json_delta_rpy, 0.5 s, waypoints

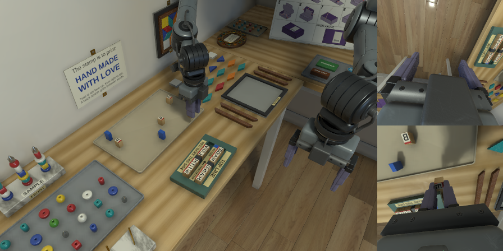R 212 -167 84, 1 0 -100, -100 -2 -1, 19. L 330 240 216, 0 0 -100, 0 -100 0, 94. Base. Camera 778 247 725, -56 -43 -71, -60 80 -1

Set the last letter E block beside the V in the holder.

{"right": {"position": {"x": 33.0, "y": 74.5, "z": -0.8}, "rotation": {"roll": 0.4, "pitch": 0.1, "yaw": 60.9}, "grip": 0.12}, "left": {"position": {"x": -0.2, "y": 0.0, "z": 0.0}}, "base": {"forward": -0.2, "left": -0.1, "turn_left": 0.0}}
